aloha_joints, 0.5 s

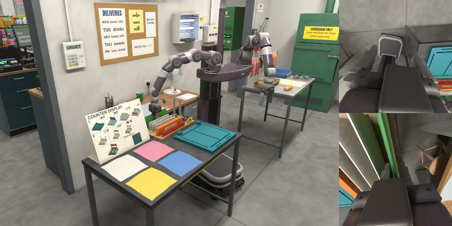R joints 105 79 11 59 1 31 -31, -59 -655 62, 1 1 -100, -96 -27 -1, 24. L joints -28 46 19 82 0 33 28, 457 -25 224, 0 0 -100, 0 -100 0, 94. Torso joints 887. Base. Camera 1468 -1557 832, -77 52 -37, 56 83 -1
[-0.489, 0.806, 0.333, 1.425, 0.002, 0.577, 0.488, 1.00, 1.826, 1.385, 0.200, 1.024, 0.015, 0.543, -0.540, 0.26, 0.887, 0.000, 0.000, 0.000]

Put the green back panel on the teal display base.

[-0.490, 0.806, 0.333, 1.425, 0.001, 0.578, 0.489, 1.00, 1.825, 1.395, 0.200, 1.016, 0.014, 0.538, -0.543, 0.26, 0.887, 0.000, 0.000, 0.000]
